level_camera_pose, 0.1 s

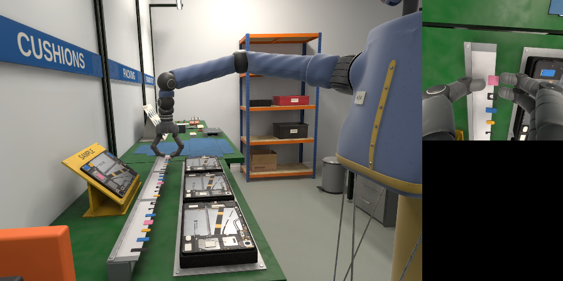R -219 311 1270, -2 100 1, 100 2 8, 24, tips 0 -24 158, 15 23 160, -15 22 160. Base. Camera 1163, -1 18 98, 100 3 0
R445578567498600501600502508024t500500500i500500500m500500500 B500500500

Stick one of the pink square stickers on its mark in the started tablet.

R445579567498600501600502508024
